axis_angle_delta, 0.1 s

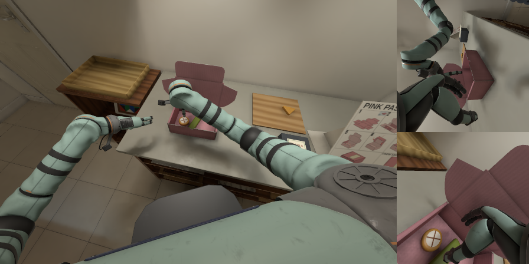R 534 -75 922, 1 1 -100, 92 -39 1, 67, tips 13 -1 105, 18 79 105, 3 79 105. L 492 117 931, 63 -24 -74, 13 97 -20, 41, tips 13 -13 105, 18 -66 105, 3 -67 105. Base. Head -14 53. Camera 108 -16 1397, 51 -15 -85, -25 -97 2

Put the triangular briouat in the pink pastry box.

right position: -2.8 -4.1 0.2; rotation: 0.02 0.13 -0.99 4.0; gripper: 6.7; thumb: 0.0 0.0 0.0; index: 0.0 0.1 0.0; middle: 0.0 0.0 0.0
left position: 0.0 -0.1 0.0; rotation: 0.88 0.46 0.15 0.1; gripper: 4.2; thumb: 0.0 0.0 0.0; index: 0.0 0.0 0.0; middle: 0.0 0.0 0.0
base: 0.0 0.0 0.0
